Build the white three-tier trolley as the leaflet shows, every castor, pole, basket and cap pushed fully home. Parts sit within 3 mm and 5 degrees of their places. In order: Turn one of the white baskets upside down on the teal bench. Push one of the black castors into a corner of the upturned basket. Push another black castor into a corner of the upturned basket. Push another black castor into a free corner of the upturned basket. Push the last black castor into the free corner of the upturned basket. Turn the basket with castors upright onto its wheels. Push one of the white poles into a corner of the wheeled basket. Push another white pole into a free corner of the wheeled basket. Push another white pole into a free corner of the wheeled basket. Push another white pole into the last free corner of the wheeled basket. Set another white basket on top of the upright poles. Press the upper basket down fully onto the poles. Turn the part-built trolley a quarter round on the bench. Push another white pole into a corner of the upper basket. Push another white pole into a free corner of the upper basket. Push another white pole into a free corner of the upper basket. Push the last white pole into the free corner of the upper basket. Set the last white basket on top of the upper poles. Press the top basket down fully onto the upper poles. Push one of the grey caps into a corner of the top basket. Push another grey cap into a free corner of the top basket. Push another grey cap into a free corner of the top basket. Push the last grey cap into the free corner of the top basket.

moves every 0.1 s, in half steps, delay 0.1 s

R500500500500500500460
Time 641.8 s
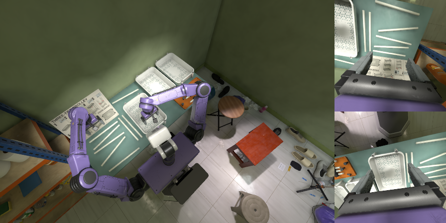C564 R465738354500600500426500433094e546685379 L377731335500600500426500433094e403679255

R497500500500502500460
R493502503500506503460
R485506504502516504480
R478510507501528508500
R471518509503538510500
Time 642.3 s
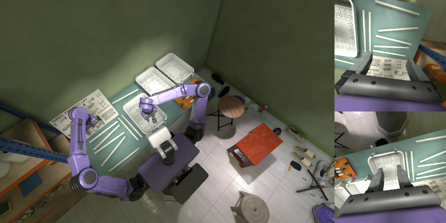C564 R464738354499600500423499436038e545685379 L377731335500600500426500433094e403679255

R469524510502546511500
R466528510502550514500
R466530510502552514500
R466532510504552515500
R469532510504554515500
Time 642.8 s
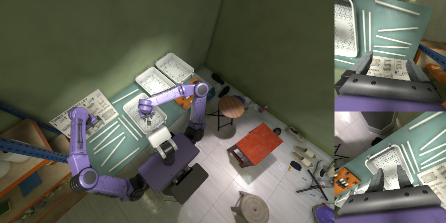C564 R458743356492600503408494462038e543686380 L376731335500600500426500433094e403679255

R469532510504554515500
R469532510504554515500
R469532510502552514500
R468532511504552515500
R469532513504552515500
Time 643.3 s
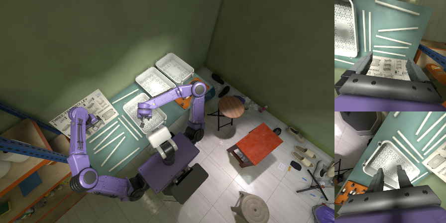C564 R452749358485598510401486495038e539686380 L377731335500600500426500433094e403679255

R469532513504554515500
R470532511504554515500
R470532511504554515500
R470530511504554515500
R470530511504554515500e463490483
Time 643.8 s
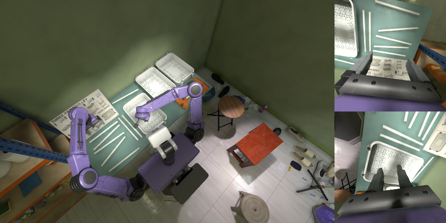C564 R446755360481596519407477529038e534685379 L377731335500600500426500433094e403679255

R470530511504554515500
R470532511504554512500
R470532511504552512500
R470532511504552512500
R470532511504552515500
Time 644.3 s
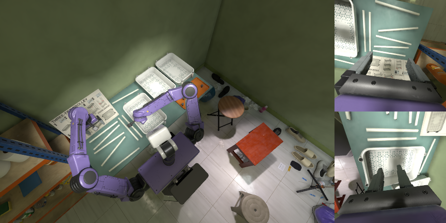C564 R441761362482594527425468558038e527684377 L377731335500600500426500433094e403679255

R473532510504554515500
R473530510504554515500
R473530510505554513500
R473532510504554512500
R473532510504554512500
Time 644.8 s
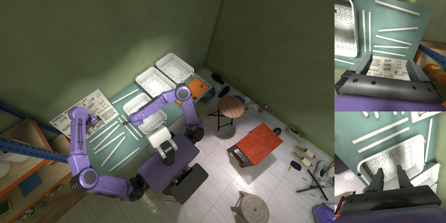C564 R436767365484592536452461579038e517684374 L377731335500600500426500433094e403679255

R471532509504554512500
R474532509504552512500
R474532509505552513500
R474532509504552515500
R474532509504554515500
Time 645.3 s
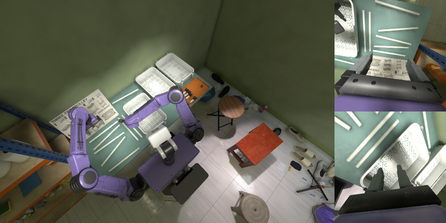C564 R431773366491590542485457589038e507686370 L376731335500600500426500433094e403679255

R474532509502554514500
R474532509502554514500
R474534509502552514500
R474534509504554512500
R474534509504554512500
